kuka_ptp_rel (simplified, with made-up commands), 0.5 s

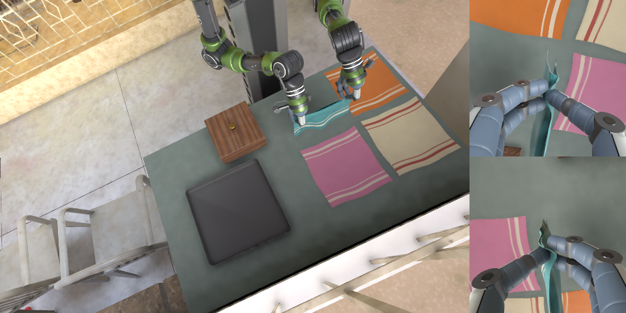R joints -28 -11 126 -20 -80 -151, 410 -91 173, 0 0 -100, -100 7 0, 0, tips 0 -6 141, 12 8 144, -12 8 144. L joints -23 -12 127 -17 -79 -155, 413 112 173, -1 0 -100, 100 6 -1, 0, tips 0 7 142, 12 -8 144, -12 -9 144. Torso joints 720. Base. Camera 862 -343 1081, -43 -2 -90, 40 89 -20

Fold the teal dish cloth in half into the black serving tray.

R: PTP_REL {A1 4.73, A2 9.32, A3 -9.64, A4 2.76, A5 1.65, A6 -4.05}
L: PTP_REL {A1 3.87, A2 9.65, A3 -9.85, A4 2.33, A5 1.15, A6 -3.39}
